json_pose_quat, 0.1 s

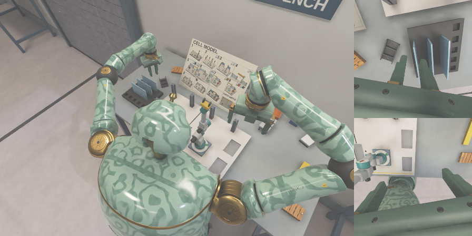R 365 -214 317, -1 0 -100, 0 -100 0, 110. L 643 360 142, -4 2 -100, -79 61 4, 26. Base. Camera -62 -183 909, 49 29 -82, 43 -90 -7
{"right": {"position": [0.365, -0.214, 0.317], "rotation": [0.002, -1.000, 0.000, 0.003], "gripper": 0.110}, "left": {"position": [0.643, 0.360, 0.142], "rotation": [0.011, 0.439, -0.898, -0.018], "gripper": 0.026}, "base": [0.000, 0.000, 0.000]}

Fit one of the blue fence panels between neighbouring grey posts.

{"left": {"position": [0.644, 0.390, 0.139], "rotation": [0.015, 0.556, -0.831, -0.022]}}
